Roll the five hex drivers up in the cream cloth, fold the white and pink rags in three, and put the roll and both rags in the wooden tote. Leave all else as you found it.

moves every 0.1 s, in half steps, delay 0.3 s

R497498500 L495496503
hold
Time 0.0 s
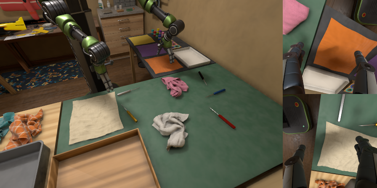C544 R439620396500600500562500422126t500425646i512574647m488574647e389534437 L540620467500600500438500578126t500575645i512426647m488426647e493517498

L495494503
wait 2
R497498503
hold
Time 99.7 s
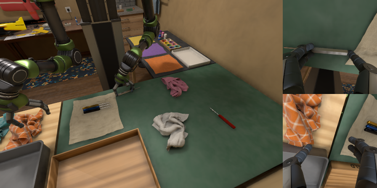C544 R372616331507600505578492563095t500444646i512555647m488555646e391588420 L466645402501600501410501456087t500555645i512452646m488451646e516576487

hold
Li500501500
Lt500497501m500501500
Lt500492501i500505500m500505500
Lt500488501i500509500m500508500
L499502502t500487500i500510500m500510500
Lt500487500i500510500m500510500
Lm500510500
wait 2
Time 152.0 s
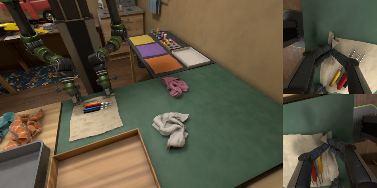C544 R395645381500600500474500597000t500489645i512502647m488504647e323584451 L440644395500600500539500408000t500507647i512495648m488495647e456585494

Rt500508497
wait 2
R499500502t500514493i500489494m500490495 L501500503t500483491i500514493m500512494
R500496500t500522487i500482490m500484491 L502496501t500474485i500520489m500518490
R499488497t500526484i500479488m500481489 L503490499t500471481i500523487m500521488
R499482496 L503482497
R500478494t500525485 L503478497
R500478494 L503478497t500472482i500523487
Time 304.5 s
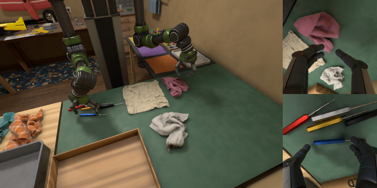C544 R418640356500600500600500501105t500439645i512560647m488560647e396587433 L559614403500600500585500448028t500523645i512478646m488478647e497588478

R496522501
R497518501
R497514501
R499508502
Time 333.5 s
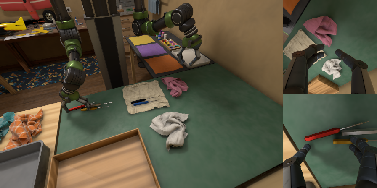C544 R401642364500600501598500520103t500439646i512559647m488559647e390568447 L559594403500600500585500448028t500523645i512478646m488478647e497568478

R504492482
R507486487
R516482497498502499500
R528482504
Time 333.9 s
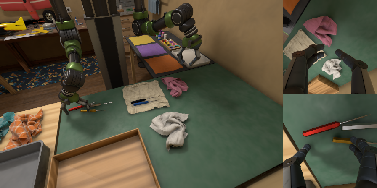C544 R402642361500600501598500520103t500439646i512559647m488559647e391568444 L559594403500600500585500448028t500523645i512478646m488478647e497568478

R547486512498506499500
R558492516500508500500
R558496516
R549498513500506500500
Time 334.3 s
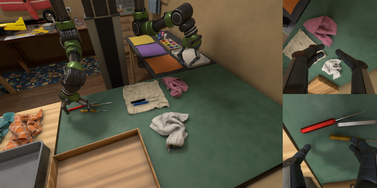C544 R405640360500600500598500519103t500439646i512559647m488559647e391568442 L559594403500600500585500448028t500523645i512478646m488478647e497568478

R530500511
hold
hold
hold
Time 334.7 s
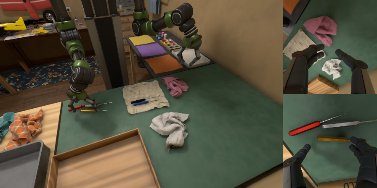C544 R414639362500600500599500515103t500439646i512559647m488559647e393568441 L559594403500600500585500448028t500523645i512478646m488478647e497568478

hold
R499500502500504500500
R499500502500508500500
R501502504500516500500
R502504507500520500500
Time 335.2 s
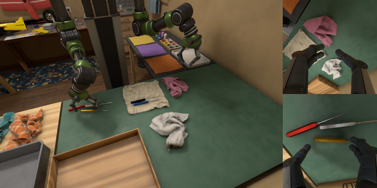C544 R415639363500600500599500515103t500439646i512559647m488559647e393568440 L559594403500600500585500448028t500523645i512478646m488478647e497568478

R501504509500520500500
R502502507500518500500
hold
hold
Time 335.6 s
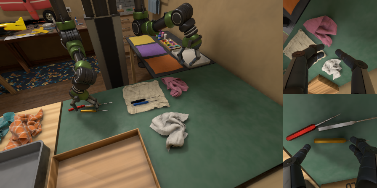C544 R416640363500600500600500506103t500439646i512559647m488559647e394568440 L559594403500600500585500448028t500523645i512478646m488478647e497568478

hold
hold
hold
hold
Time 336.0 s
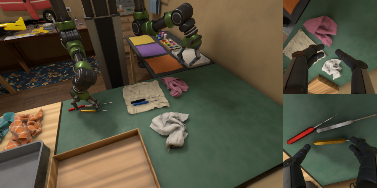C544 R416640364500600500600500500103t500439646i512559647m488559647e394568439 L559594403500600500585500448028t500523645i512478646m488478647e497568478

R499500502
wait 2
R499504502
R497510501
R497516501
R497518501
R497518501
R497516501
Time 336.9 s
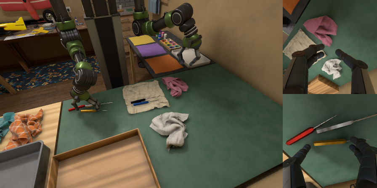C544 R416641364500600500600500500103t500439646i512559647m488559647e394568439 L559594403500600500585500448028t500523645i512478646m488478647e497568478

R497512501
R499510502
hold
hold
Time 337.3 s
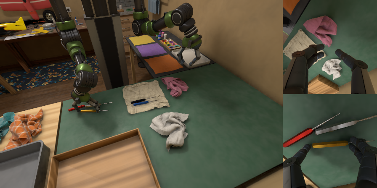C544 R416644364500600500600500500103t500439646i512559647m488559647e394568438 L559594403500600500585500448028t500523645i512478646m488478647e497568478

hold
Rt500504500i500496500m500496500
Rt500505500i500495500m500495500
Rt500505500i500495500m500495500
Rt500505500i500494500m500494500
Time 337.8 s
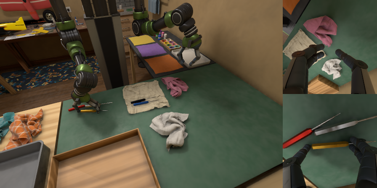C544 R416645364500600500600500500102t500439646i512559647m488559647e394568438 L559594403500600500585500448028t500523645i512478646m488478647e497568478

Rt500505500i500494500m500494500
Rt500505500i500494500m500494500
Rt500505500i500494500m500494500
Rt500501500i500493501m500493501
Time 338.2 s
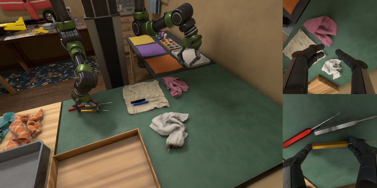C544 R416645364500600500600500500094t500444645i512556646m488556646e394568438 L559594403500600500585500448028t500523645i512478646m488478647e497568478

Ri500493501m500493501
hold
hold
Ri500494500m500494500
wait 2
Ri500494500m500494500
hold
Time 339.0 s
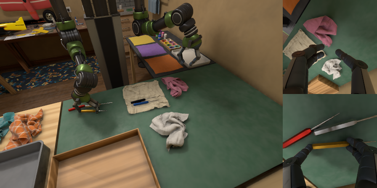C544 R416645364501600500600499500087t500446645i512550646m488550646e394568438 L559594403500600500585500448028t500523645i512478646m488478647e497568478

hold
Ri500494501m500494501
hold
hold
Rt500504500i500497500m500497500
Rt500508501i500494500m500494500
Rt500512501i500491500m500491500
Rt500512500
Rt500512500i500490500m500490500
Rt500511500
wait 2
R497500501
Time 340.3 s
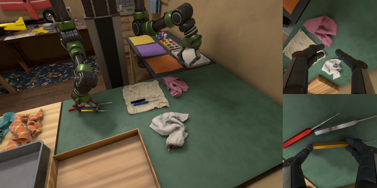C544 R416645364500600500600500500083t500448645i512548646m488548646e394568438 L559594403500600500585500448028t500523645i512478646m488478647e497568478

R497496501
R499492502
R499488502
R499486502500496500500
R499484502500492500500t500512500i500490500m500491500
R499480502500484500500
R499478504500478500500
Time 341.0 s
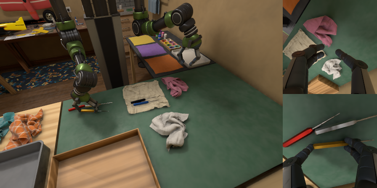C544 R416644364500600500600500500077t500451645i512545646m488544646e394568438 L559594403500600500585500448028t500523645i512478646m488478647e497568478

R499476502500476500500
R497476501499476502500
R497480501499478502500
R499484502500482500500
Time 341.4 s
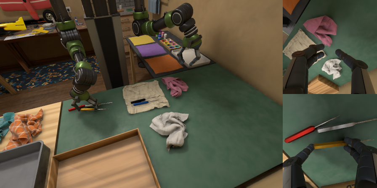C544 R416641364500600500600500509076t500451645i512545647m488544647e393568440 L559594403500600500585500448028t500523645i512478646m488478647e497568478

hold
hold
hold
hold
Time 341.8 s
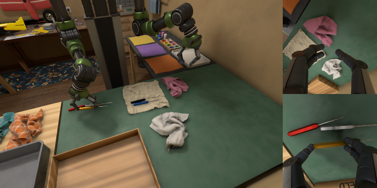C544 R416638364500600500598500521076t500451645i512545647m488544647e392568442 L559594403500600500585500448028t500523645i512478646m488478647e497568478

R514498507
R536498513500498500500
R564498522
R588498528500496500500
R601498533500494500500
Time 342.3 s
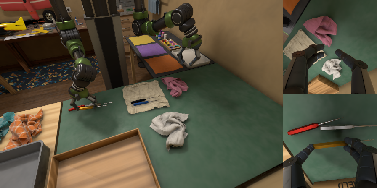C544 R416637364500600500598500522076t500451645i512545647m488544647e392568442 L559594403500600500585500448028t500523645i512478646m488478647e497568478

R606498535
R608496536501494498500
R608496538
R608496536501494498500
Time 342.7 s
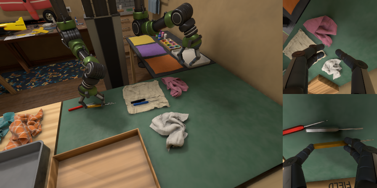C544 R429637368499600500597501524076t500451645i512545647m488544647e395568440 L559594403500600500585500448028t500523645i512478646m488478647e497568478

R608496536
R606496535500494500500
R608496536500494500500
R608496536501494498500
